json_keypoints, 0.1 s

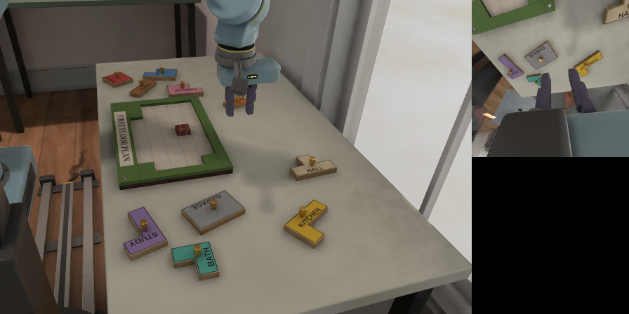R -38 -507 200, 0 0 -100, 0 -100 0, 26. Base. Camera -656 -313 537, 78 -26 -57, -29 -96 4
{"arm": {"points": [-37.8, -507.7, 319.7, -37.6, -484.1, 199.8, -37.6, -530.4, 199.6]}, "base": [0.0, 0.0, 0.000]}

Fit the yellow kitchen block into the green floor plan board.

{"arm": {"points": [-68.4, -535.8, 291.7, -68.4, -512.7, 171.7, -68.4, -559.0, 171.7]}, "base": [-0.1, 0.0, 0.000]}
